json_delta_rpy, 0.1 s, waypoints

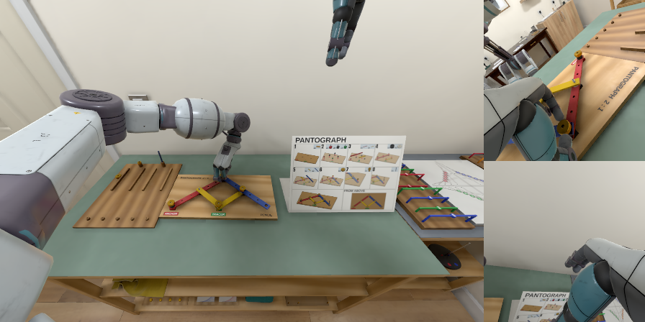R 690 -15 528, 0 0 -100, 99 -11 0, 119, tips 21 -14 152, 30 130 154, 6 130 155. L 678 291 42, 0 2 -100, 100 -1 0, 16, tips 25 -32 133, 26 -82 134, 9 -55 79. Base. Camera 211 29 569, 72 27 -63, 35 -94 0

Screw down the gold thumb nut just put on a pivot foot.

{"right": {"position": {"x": -0.7, "y": 1.1, "z": 0.6}, "rotation": {"roll": 0.0, "pitch": -0.1, "yaw": 0.5}, "thumb": {"thumb_x": -0.1, "thumb_y": 0.1, "thumb_z": 0.0}, "index": {"index_x": 0.0, "index_y": -0.1, "index_z": 0.0}, "middle": {"middle_x": 0.0, "middle_y": -0.1, "middle_z": 0.0}}, "left": {"position": {"x": 2.0, "y": 1.4, "z": 3.4}, "rotation": {"roll": 0.0, "pitch": 0.8, "yaw": 37.7}, "grip": 0.13, "thumb": {"thumb_x": 0.2, "thumb_y": -0.8, "thumb_z": 0.0}, "index": {"index_x": -0.1, "index_y": -1.6, "index_z": 0.3}, "middle": {"middle_x": 0.0, "middle_y": 1.7, "middle_z": 10.5}}, "base": {"forward": -0.1, "left": 0.0, "turn_left": 0.0}}
